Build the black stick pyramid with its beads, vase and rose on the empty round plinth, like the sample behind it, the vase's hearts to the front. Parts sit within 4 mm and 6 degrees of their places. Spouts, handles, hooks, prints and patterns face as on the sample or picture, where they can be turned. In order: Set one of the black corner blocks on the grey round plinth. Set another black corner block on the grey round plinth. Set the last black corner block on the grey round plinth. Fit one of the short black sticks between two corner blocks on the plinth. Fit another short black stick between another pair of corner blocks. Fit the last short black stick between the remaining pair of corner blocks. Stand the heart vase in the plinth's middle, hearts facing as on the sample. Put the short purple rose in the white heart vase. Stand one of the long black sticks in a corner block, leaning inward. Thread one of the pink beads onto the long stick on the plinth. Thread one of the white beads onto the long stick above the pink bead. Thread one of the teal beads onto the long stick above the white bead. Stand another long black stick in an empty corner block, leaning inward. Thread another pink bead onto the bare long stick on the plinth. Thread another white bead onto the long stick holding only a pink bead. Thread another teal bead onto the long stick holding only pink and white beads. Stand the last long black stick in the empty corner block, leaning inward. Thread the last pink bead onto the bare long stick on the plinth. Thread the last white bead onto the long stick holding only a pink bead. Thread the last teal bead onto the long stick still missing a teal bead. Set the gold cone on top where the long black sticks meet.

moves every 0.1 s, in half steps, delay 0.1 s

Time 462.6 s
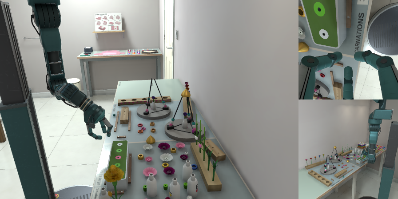C521 R447632485526595519411516543028t500478652i519511653m481511653e382591537

R597474477505496493500
R598476479505496493500
R600478478505496493500
R601478480505498493500
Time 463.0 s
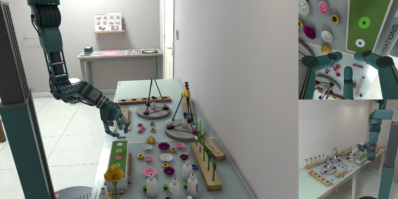C521 R468627480530592523410519540028t500478652i519511653m481511653e392591522

R599478481505498493500
R599478481504498495500
R599476481504500495500
R600474483
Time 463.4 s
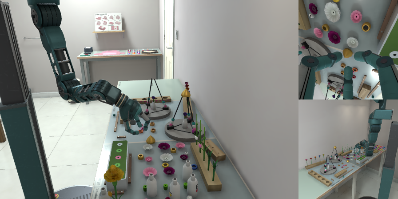C521 R490622475533590528410521539028t500478652i519511653m481511653e407586510

R600474485503502496500
R600474485502504495500
R597474485502504495500
R595472486501504497500
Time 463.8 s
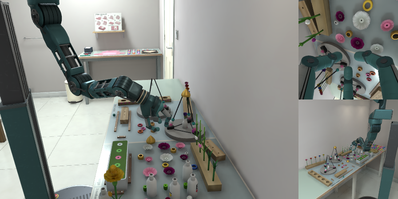C521 R512616472536589530411522540028t500478652i519511653m481511653e423577501

R590472489501504497500
R567478492498504497500
R541486495
R517492497499502498500
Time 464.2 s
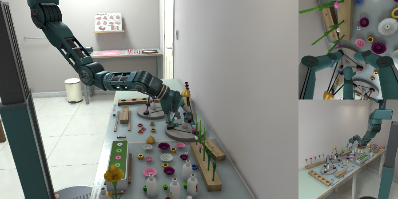C521 R531611469538588530413524542028t500478652i519511653m481511653e438565496

R504496500
hold
hold
Rt500497500i486492497m501500500
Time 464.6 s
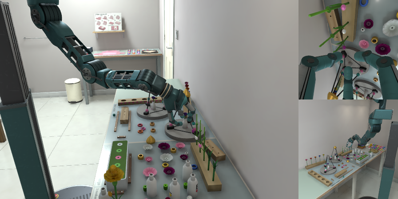C521 R533610469539588529413524543028t500478652i519511653m481511653e440563495

Ri481489490
Ri481489489
Ri482490487
Ri484491485
